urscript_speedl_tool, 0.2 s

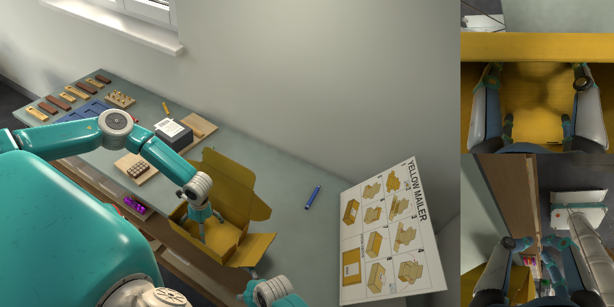R 88 875 274, -17 94 28, -98 -13 -15, 20, tips 0 -17 123, 17 0 123, 0 17 124, -97 0 108. L -74 887 512, 0 100 0, -17 0 99, 126, tips 0 73 124, 72 0 123, 0 -73 124, -73 0 123. Base. Camera 1699, 2 72 70, 100 -3 0

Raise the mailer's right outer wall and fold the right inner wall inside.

speedl(in_tool([-0.144, -0.026, -0.050, -0.56, -0.29, -0.06]), a=5) # right
rq_move(215) # right
set_thumb([0.000, 0.000, 0.000]) # right
set_index([0.000, 0.000, 0.000]) # right
set_middle([0.000, 0.000, 0.000]) # right
set_ring([0.000, 0.000, 0.000]) # right
speedl(in_tool([0.000, 0.000, 0.000, 0.00, 0.00, 0.00]), a=5) # left
rq_move(19) # left
set_thumb([0.000, 0.000, 0.000]) # left
set_index([0.000, 0.000, 0.000]) # left
set_middle([0.000, 0.000, 0.000]) # left
set_ring([0.000, 0.000, 0.000]) # left
set_base([0.000, 0.000, 0.00])
